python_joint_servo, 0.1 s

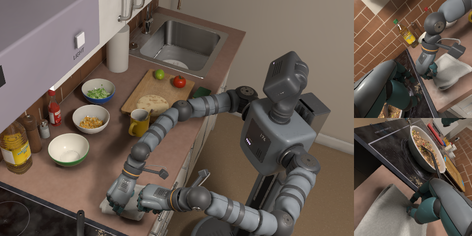R joints 89 8 -90 46 87 -49 -9, 637 8 28, 12 -7 -99, 71 71 4, 0, tips 15 38 123, 17 57 125, 7 45 63, -10 43 56, -22 42 51. L joints 95 38 -72 69 102 -64 -20, 584 114 173, 13 -16 -98, -63 75 -21, 17, tips 15 -24 124, 15 -70 125, 6 -43 74, -10 -40 66, -21 -39 60. Torso joints 700. Camera 868 664 1116, -38 -63 -68, -90 41 12
right.servo_j([1.554, 0.143, -1.576, 0.800, 1.526, -0.854, -0.157])
right.gripper.move(0.000)
right.move_thumb(0.015, 0.038, 0.123)
right.move_index(0.017, 0.057, 0.125)
right.move_middle(0.007, 0.045, 0.063)
right.move_ring(-0.010, 0.043, 0.056)
right.move_little(-0.022, 0.042, 0.051)
left.servo_j([1.650, 0.671, -1.255, 1.213, 1.780, -1.116, -0.349])
left.gripper.move(0.017)
left.move_thumb(0.015, -0.024, 0.124)
left.move_index(0.015, -0.070, 0.125)
left.move_middle(0.006, -0.043, 0.074)
left.move_ring(-0.010, -0.040, 0.066)
left.move_little(-0.021, -0.039, 0.060)
torso.move(0.700)

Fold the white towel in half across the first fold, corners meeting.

right.servo_j([1.551, 0.105, -1.568, 0.736, 1.536, -0.859, -0.185])
right.move_thumb(0.017, 0.051, 0.118)
right.move_index(0.019, 0.042, 0.119)
right.move_middle(0.007, 0.044, 0.064)
right.move_ring(-0.010, 0.042, 0.056)
left.move_index(0.014, -0.070, 0.125)
left.move_ring(-0.010, -0.041, 0.066)
